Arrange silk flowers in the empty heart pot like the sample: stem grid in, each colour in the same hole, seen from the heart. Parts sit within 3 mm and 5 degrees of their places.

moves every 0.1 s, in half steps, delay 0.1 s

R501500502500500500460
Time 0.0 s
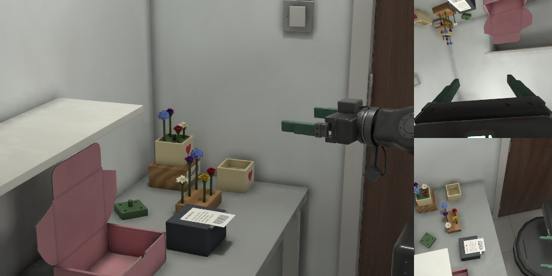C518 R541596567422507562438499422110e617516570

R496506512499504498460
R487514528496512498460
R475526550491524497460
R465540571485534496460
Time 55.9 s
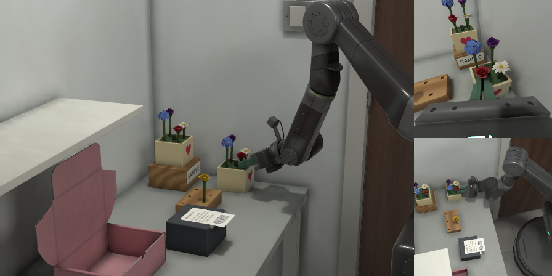C518 R522675721429544554561500580005e571563658

R501498497
hold
hold
hold
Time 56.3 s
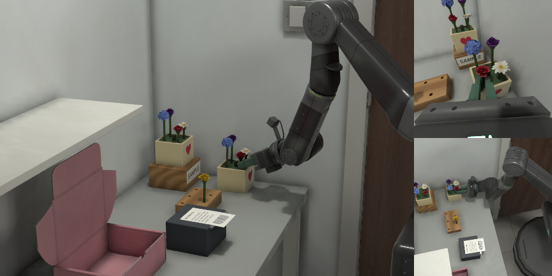C518 R522675721429544554561500580010e571563658

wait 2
R514490488
R529480476
R545466466
R553454457500500500540
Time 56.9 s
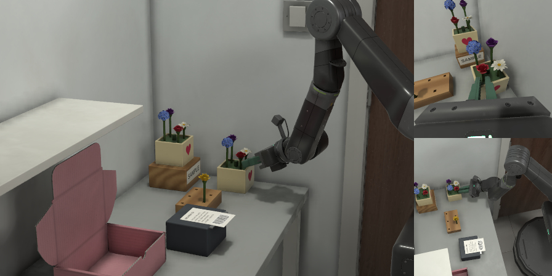C518 R528671717429544554561500579010e574558656

R557438455500500500540
R553426457500500500540
R547426462500500500540
R538434467500500500538
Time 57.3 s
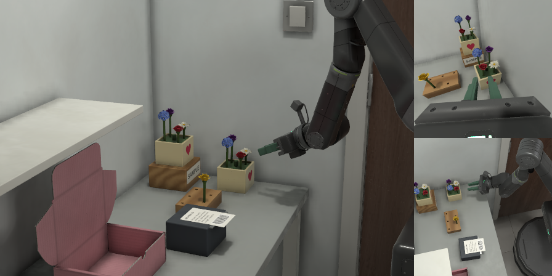C518 R539656708429544555561500579044e584543647

R528450477
R517468486
R507484493
R502494496
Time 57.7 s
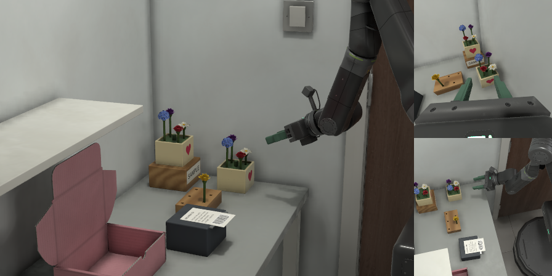C518 R543649705429545554561500579050e589537642

hold
hold
hold
hold
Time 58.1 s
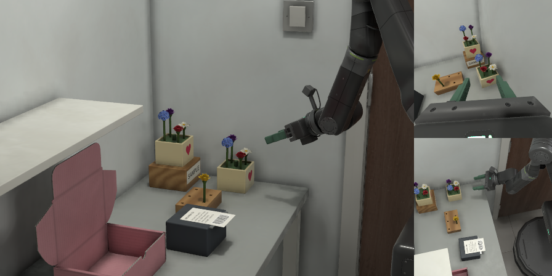C518 R543649705429545554561500579060e590536642

hold
hold
hold
hold
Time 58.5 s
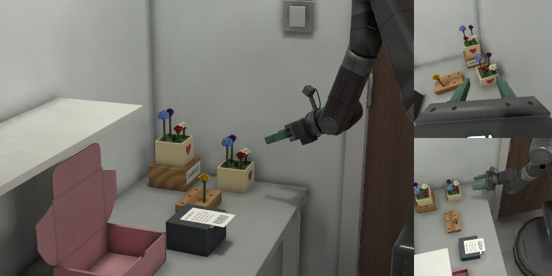C518 R543649705429545554561500579060e590536642

done
